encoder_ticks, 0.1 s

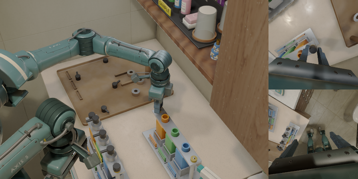R joints 119 15 -92 87 118 -97 74, 416 -9 353, 0 0 -100, 0 -100 0, 110. L joints 66 71 -62 83 82 -94 -166, 458 488 142, 0 0 -100, -7 100 0, 29. Torso joints 464. Base. Camera 750 -380 1063, -30 67 -67, 92 39 -2
3405,2217,1002,3043,3391,948,2887,110,2804,2861,1337,2993,2981,978,157,29,464,0,0,2048

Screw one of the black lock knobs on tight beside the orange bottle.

3405,2218,1002,3043,3391,948,2887,110,2804,2861,1337,2993,2981,978,150,39,463,0,0,2048
